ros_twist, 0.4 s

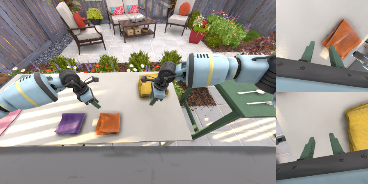R 467 -78 902, -3 23 -97, 100 1 -3, 39. L 458 245 874, -5 -28 -96, -84 -51 19, 39. Base. Head 0 52. Camera 161 0 1362, 62 0 -78, 0 -100 0

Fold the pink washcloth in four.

right_twist: {linear: {x: 0.060, y: 0.099, z: -0.011}, angular: {x: 0.02, y: 0.03, z: 0.00}}
right_gripper: {position: 0.035}
left_twist: {linear: {x: 0.061, y: -0.009, z: 0.007}, angular: {x: 0.00, y: -0.16, z: -0.63}}
left_gripper: {position: 0.036}
cmd_vel: {linear: {x: 0.000, y: 0.000}, angular: {z: 0.000}}
head: {pan: 0.00, tilt: 0.00}
